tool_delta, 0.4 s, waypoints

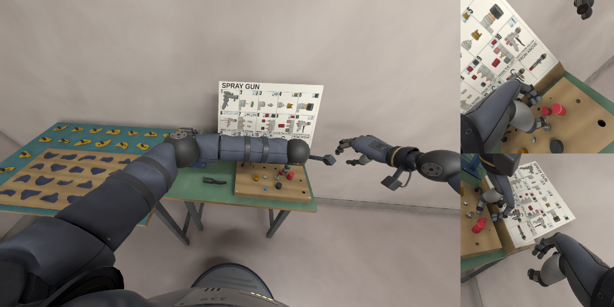R 419 422 369, 4 91 41, -51 -33 79, 30, tips 15 24 125, 24 69 126, 6 69 125, -10 40 66, -22 39 59. L 223 506 386, 0 100 0, -26 0 -96, 30, tips 15 -24 124, 24 -69 125, 7 -70 125, -10 -40 67, -21 -39 59. Base. Camera 1395, 0 74 67, 100 0 0

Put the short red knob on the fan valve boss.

R500500500500500500501t500500500i499501500m500500500r500500500l500500500 L499500516500500500501t500501500i500500500m500500500r500500500l500500500 B500500500
